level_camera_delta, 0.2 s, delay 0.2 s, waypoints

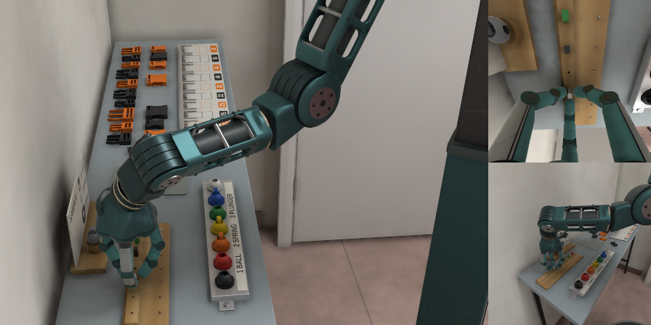R -182 704 830, 0 100 0, 89 0 -46, 15, tips 0 -15 152, 15 8 153, -14 8 153. Base. Camera 738, 0 51 86, 100 0 0

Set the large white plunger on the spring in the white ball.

R500500500501502500492t500504500i496497500m503498500 B500500500
